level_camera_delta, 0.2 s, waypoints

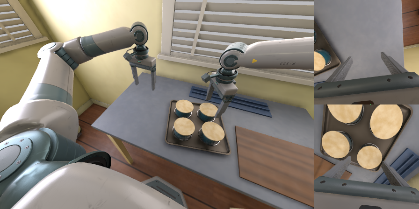R 288 406 362, 12 99 1, -5 0 100, 110. L -72 376 503, 1 100 0, -89 1 45, 103. Base. Camera 503, 0 73 68, 100 0 0

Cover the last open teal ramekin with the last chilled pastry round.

R522471458500500504500 L501499499 B500500500
